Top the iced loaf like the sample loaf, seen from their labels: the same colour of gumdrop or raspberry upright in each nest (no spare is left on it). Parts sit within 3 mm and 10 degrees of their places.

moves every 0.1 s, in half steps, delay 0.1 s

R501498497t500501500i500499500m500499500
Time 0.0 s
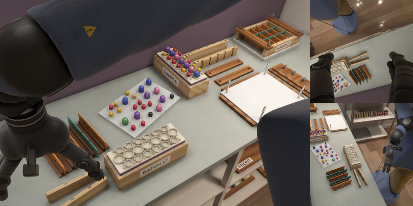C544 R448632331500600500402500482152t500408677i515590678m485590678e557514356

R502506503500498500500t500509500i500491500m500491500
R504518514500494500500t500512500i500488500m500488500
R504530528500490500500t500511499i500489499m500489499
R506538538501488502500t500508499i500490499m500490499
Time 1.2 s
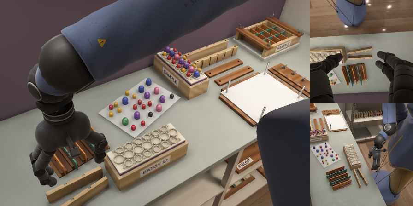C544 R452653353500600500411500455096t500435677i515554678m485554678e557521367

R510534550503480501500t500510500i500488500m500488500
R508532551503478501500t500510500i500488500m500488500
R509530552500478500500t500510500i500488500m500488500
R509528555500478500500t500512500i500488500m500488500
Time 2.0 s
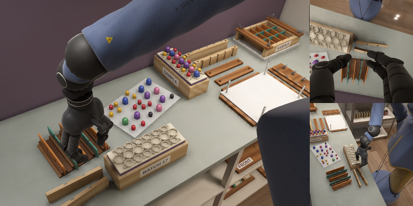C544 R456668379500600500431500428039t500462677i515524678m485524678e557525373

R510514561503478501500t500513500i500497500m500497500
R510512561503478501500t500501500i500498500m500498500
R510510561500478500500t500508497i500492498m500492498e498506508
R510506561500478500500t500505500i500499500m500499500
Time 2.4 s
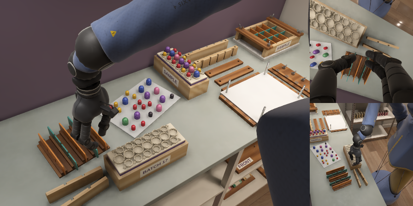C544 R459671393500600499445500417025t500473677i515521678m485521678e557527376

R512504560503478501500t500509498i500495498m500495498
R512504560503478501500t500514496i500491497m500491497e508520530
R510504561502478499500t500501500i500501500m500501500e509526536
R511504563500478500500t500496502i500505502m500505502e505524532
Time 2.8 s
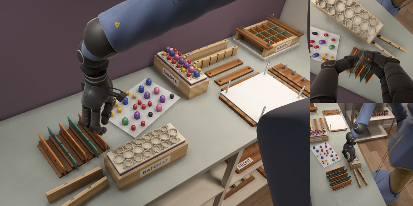C544 R461673407500600500460500408005t500485674i515513676m485513676e558529379

R510502561500478500500e509526536
R512502560502480499500e506524531
R512504560502480499500e504526530
R509504560503480501500e506528534
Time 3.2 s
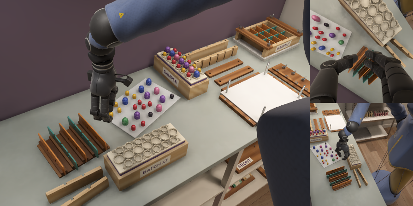C544 R464674422500600499475499403017t500479676i515519678m485519678e560534386

R510506561503480501500e503526529
R510508561502480499500e502532531
R510508561502482499500e502536536
R511512559502482499500e504540539
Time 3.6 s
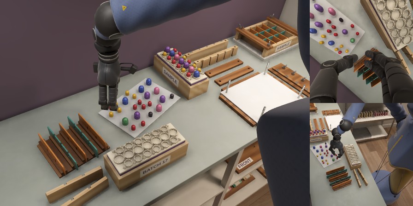C544 R466676436500600499491499400018t500479676i515519678m485519678e562540392

R511516559502482499500e502540536
R510520557500484500500e501546538
R509522555501484502500e498544536
R508526553503484501500e495542531
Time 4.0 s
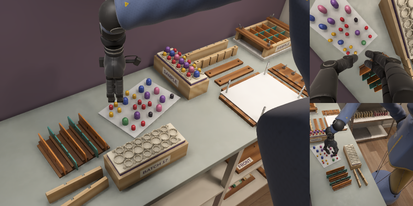C544 R468680449500600499504499400018t500479676i515519678m485519678e563548401

R506530547502488499500e494548534
R505532536502494499500e495546531
R503526526
R502516515
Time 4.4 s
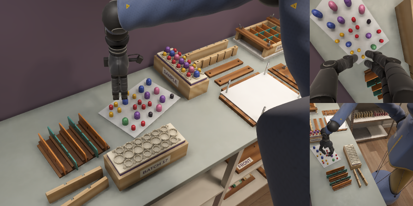C544 R470686459500600499512499401018t500479676i515519678m485519678e563557407

R501506506
hold
hold
R498498497500498500500
hold
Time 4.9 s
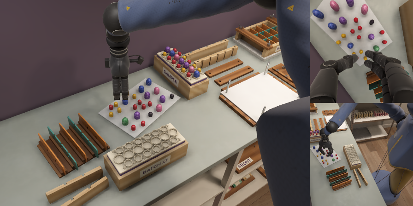C544 R470689461500600500512500401018t500479676i515519678m485519678e563559408

R499498498
hold
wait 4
R497496495
hold
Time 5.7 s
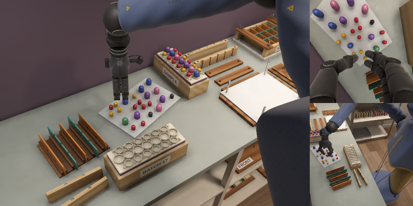C544 R470689461500600500513500401018t500479676i515519678m485519678e563559408

hold
R499500498
R499510498e500524516
R498524497e504540528
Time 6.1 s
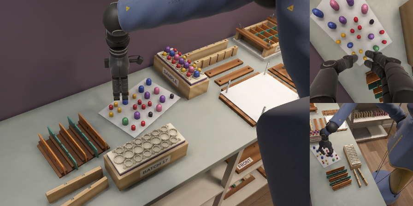C544 R470689461500600500513500401018t500479676i515519678m485519678e562559408

R499534498e501542525
R497538499e494534517
R496540498
R498538497
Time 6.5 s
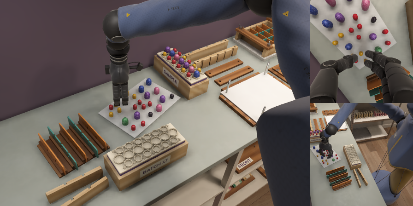C544 R470697461500600500513500401018t500479676i515519678m485519678e563566413

R498538497
R499534498
R499530498
R499522498
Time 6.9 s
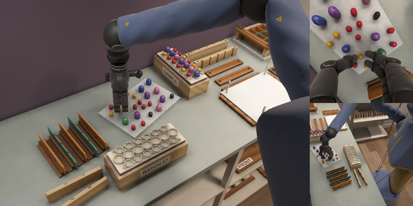C544 R470706461500600500513500401018t500479676i515519678m485519678e562571415

R498514497
R498508497
hold
hold
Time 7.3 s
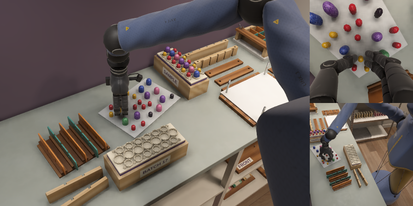C544 R470709461500600500513500401018t500479676i515519678m485519678e562574417

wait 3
R502498499t500504500i500495500m500495500
hold
Rt500505500i500495500m500495500
Rt500505500i500495500m500495500
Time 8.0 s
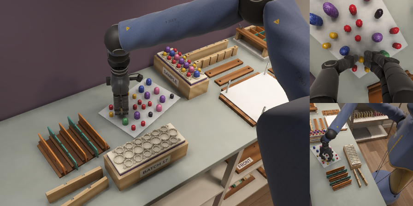C544 R470709461500600500513500401011t500482676i515516678m485516678e562574417

Rt500499500i500495500m500499500
Ri500495500m500500499
R499498498i500495500
Rt500505499i500499499m500496499
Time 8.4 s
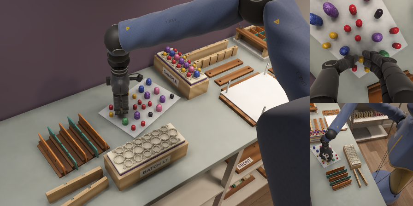C544 R470709461500600500513500401009t500482677i515511678m485516679e562574417

Rt500505499
R499494498
R499488498m500495499
R498476497t500502499
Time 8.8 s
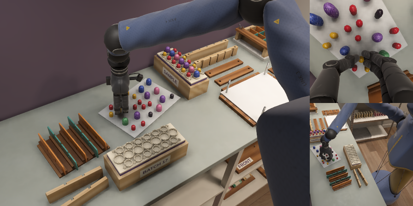C544 R470708461500600500513500401007t500483677i515510677m485516679e562573417

R500464496
R500446488500496500500
R502430476500490500500e505454476
R508420449500478500500
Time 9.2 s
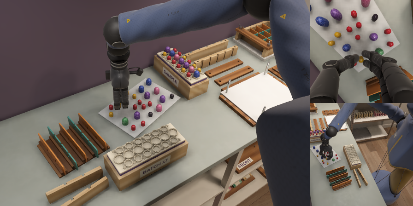C544 R470699459500600500515500401007t500483677i515510677m485515679e564569415

R512418424500468500500
R516428403500460500500
R517442393499456498500e527434459
R517456386499454498500e523438459
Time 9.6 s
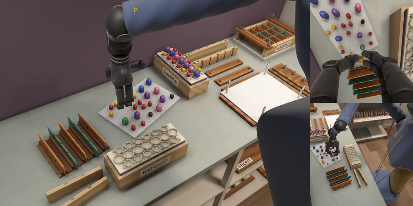C544 R473683442499600501540501408007t500483677i515510677m485515679e570553407

R517468382497452499500e524448465
R517480377497452499500e521458469
R520490378499454498500e516466472
R518496383497458499500e512472477
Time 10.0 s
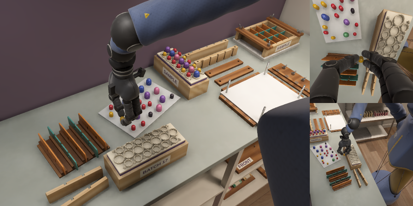C544 R478677416500600501569501428007t500483677i515510677m485515679e576539397

R517498393497464499500e510478481
R513502410497472499500e504486486
R511504422497478499500e501490490
R508508438497486499500
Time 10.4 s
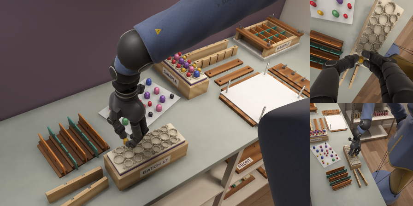C544 R481677397500600501584501446007t500483677i515510677m485515679e578533392

R506508450
R503508468
R500510484500498500500
R498506492
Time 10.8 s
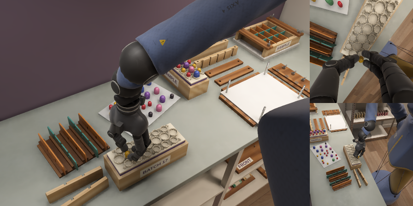C544 R483679386500600500587500451007t500483677i515510677m485515679e578532391

hold
hold
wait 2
R500508500
R503516501
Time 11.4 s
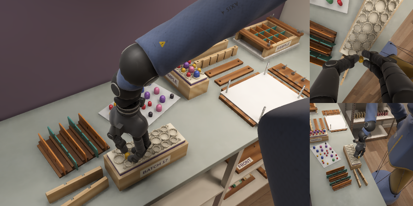C544 R483680386500600500588500452007t500483677i515510677m485515679e577533391

R503520501
R500520500
R499518498
R498516497e490510506
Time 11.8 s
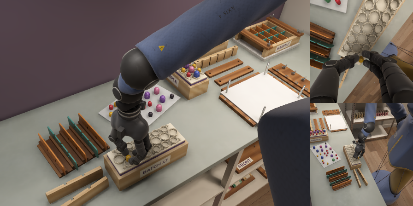C544 R484684386500600500588500452007t500483677i515510677m485515679e576535393

R498512497e491508505
R499508498e496506505
hold
hold
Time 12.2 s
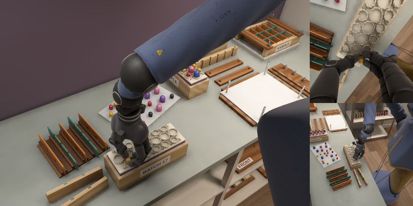C544 R484687386500600500588500452007t500483677i515510677m485515679e575536394

R498498497
hold
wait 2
Rt500501500m500498499
Rt500501500m500499500
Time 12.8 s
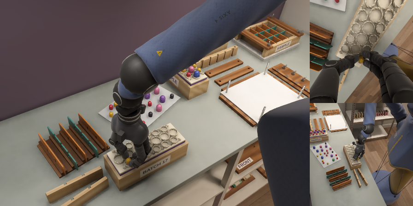C544 R484688386500600500588500452007t500483677i515510677m485515679e575536394

Rt500498500i500502500m500502500
Rt500497500i500503500m500503500
Rt500496500i500505500m500504500
Ri500506500m500505500
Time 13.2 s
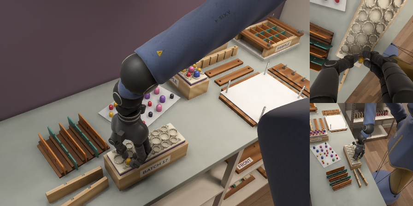C544 R484688386500600500588500452010t500481677i515511677m485517679e575536394

Rt500499500i500506501m500503500
Ri500505501m500501499
Rm500499499
hold
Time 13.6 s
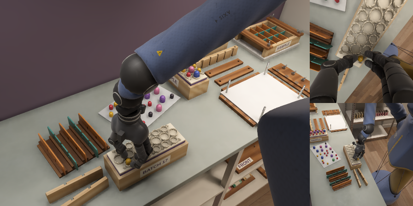C544 R484688386500600500588500452018t500478677i515518678m485521679e575536394

hold
R499484498i500501500
R498468501
R503456517500498500500
R507454540500496500500
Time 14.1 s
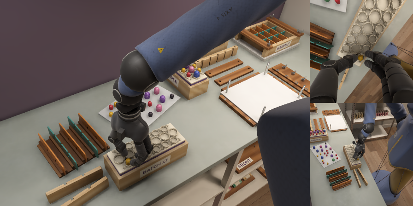C544 R484685387500600500588500452018t500478677i515519678m485520678e576535393

R511466572500490500500e526490497
R513484599499486498500e518500503
R514496612500484500500e512510514
R516502616500482500500e507514517
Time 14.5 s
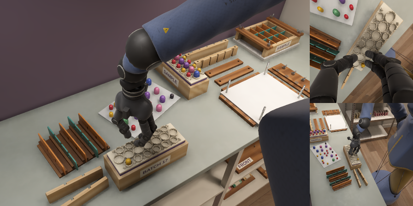C544 R486678402500600500591500458018t500478677i515520678m485520678e582532392

R517512613502482499500
R515524607503482501500
R513536594503484501500
R512544581503486501500e497554548
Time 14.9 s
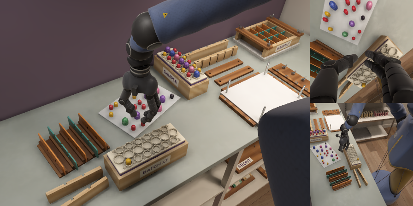C544 R490681427500600499596500471018t500478677i515520678m485520678e583537397

R508550562502488499500e502566556
R507552544502490499500e507570556
R503548526e502556543
R501538513e494536526
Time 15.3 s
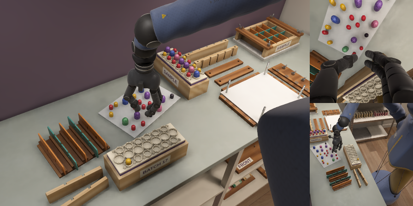C544 R492692442500600498598500480018t500478677i515520678m485520678e584549408

R498526504
R497516499
R499506498
hold
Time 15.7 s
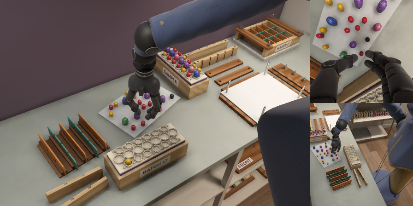C544 R492698445500600499598500481018t500478677i515520678m485520678e583554411

hold
hold
R498498497
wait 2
R499512498
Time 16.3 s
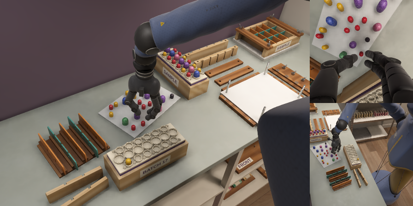C544 R493699445500600499598500481018t500478677i515520678m485520678e583554411

R500524500
R500530500e502538524
R499530498e512548532
R499528498e506542527
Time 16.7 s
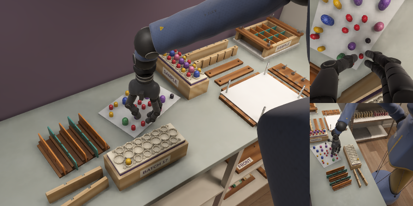C544 R493704445500600499598500481018t500478677i515520678m485520678e583558414

R499520498
R498514497
R496506498
R497502499
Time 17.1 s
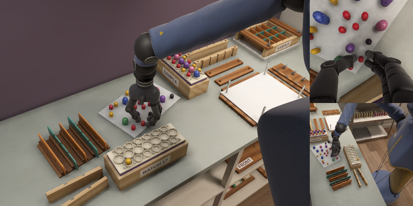C544 R493709445500600499598500481018t500478677i515520678m485520678e584564417

R499500498
hold
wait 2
Rt500506500i500495500m500495500
R499496498
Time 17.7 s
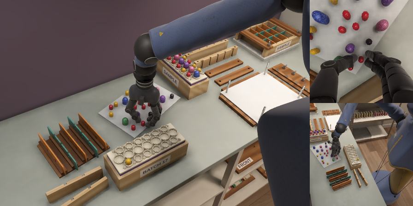C544 R493709445500600499598500481018t500479677i515519678m485520678e584564418

Rt500506500i500495500m500495500
Rt500501500i500495500m500499500
Ri500495500
Rt500500499i500495500
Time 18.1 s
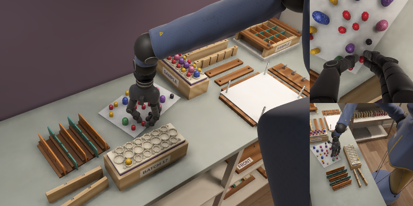C544 R493709445500600499598500481009t500483677i515513678m485517679e584564418

Ri500494500
Rt500504498i500499499m500497498
Rt500505499i500500499m500496499
hold
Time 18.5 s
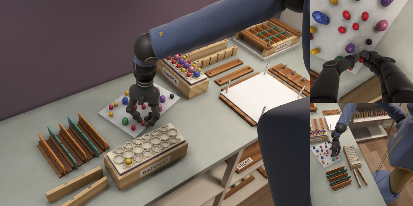C544 R493709445500600499598500481006t500484677i515508678m485517678e584564418

Rt500503499
hold
Rt500502499
hold
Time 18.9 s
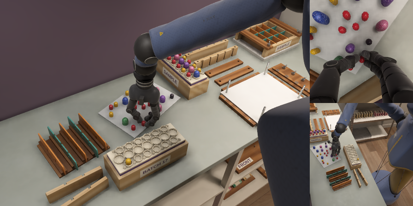C544 R493709445500600499598500481006t500485677i515509677m485517679e584564418

hold
R498494497
R498488497
R499478498
R498466497
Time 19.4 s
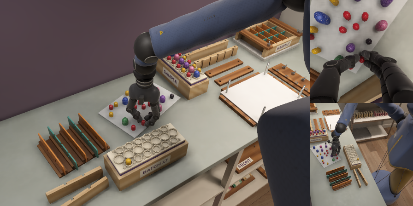C544 R493708445500600500598500481006t500485677i515509677m485517679e584564417

R498448492
R499432482500504500500
R499420462500510500500
R497416439500514500500e517452469
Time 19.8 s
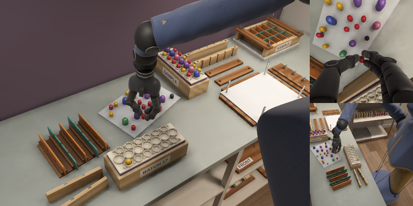C544 R493696442500600500598500478006t500485677i515509677m485517679e587558414

R495422420500516500500
R492434403499518498500
R494454393499520498500
R493472388499520498500e504482486
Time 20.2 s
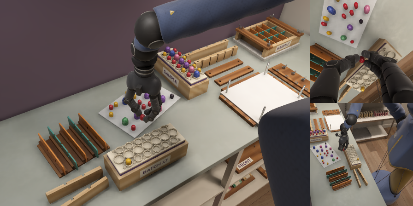C544 R492680424499600501594501466006t500485677i515509677m485517679e592547407

R494488393497516499500e497488490
R493496400497514499500
R495502415497512499500
R496508429497508499500
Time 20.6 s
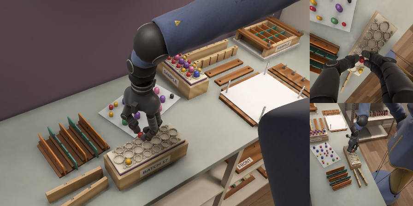C544 R491678402500600501589501455006t500485677i515509677m485517679e592543404

R495516447498506501500
R496520461
R497518479499500498500
R498514489
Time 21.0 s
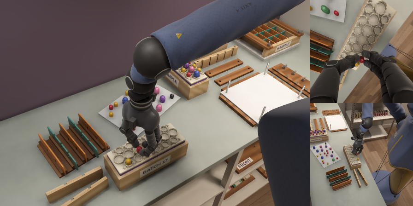C544 R491681391499600500587501452006t500485677i515509677m485517679e590545405

R497508495
Re500500500
R499498498
hold
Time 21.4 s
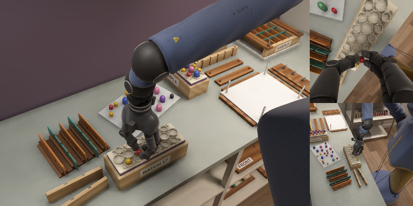C544 R491683391500600500588500452006t500485677i515509677m485517679e588546406

hold
hold
R497506499
R496514500
R496516500
